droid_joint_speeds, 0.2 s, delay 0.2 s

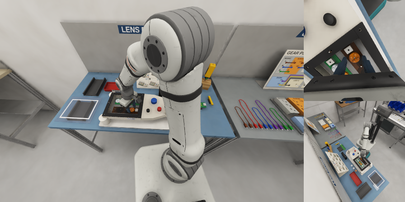R joints -33 15 125 0 41 -16, 404 219 83, 0 0 -100, -76 65 0, 44. Torso joints 480. Base. Head -8 51. Camera 0 140 641, 62 -9 -78, -14 -99 0

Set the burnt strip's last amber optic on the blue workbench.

[0.00, 0.00, 0.00, 0.00, 0.00, 0.00, 0.60, 0.000, 0.000, 0.000, 0.00, 0.00, 0.00]
